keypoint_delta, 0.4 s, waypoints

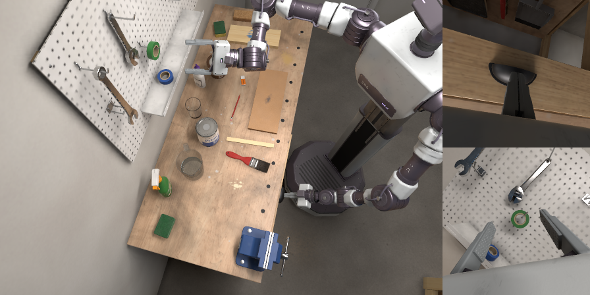R -169 822 681, -97 -23 -10, 14 -85 51, 90. L 215 1511 360, -81 57 17, -20 0 -98, 0. Camera 2277, -6 92 38, 100 7 0

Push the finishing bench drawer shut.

R500500501500500499500500499 L465503510497495501497495501
